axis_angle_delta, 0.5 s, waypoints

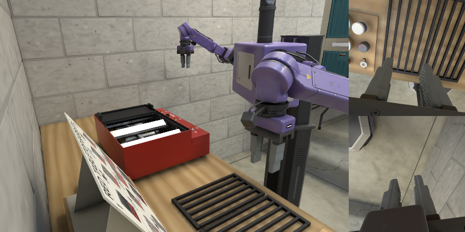R 335 -458 315, 0 0 -100, 82 -58 0, 24. L 270 540 209, 1 0 -100, 45 -89 0, 42. Base. Camera 513 1014 505, -6 -94 -33, -100 8 -4

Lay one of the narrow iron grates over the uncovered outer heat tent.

right position: 0.0 0.0 0.0
left position: -2.7 -1.6 -12.6; rotation: 0.01 -0.02 -1.00 0.5
base: 0.0 0.0 0.0
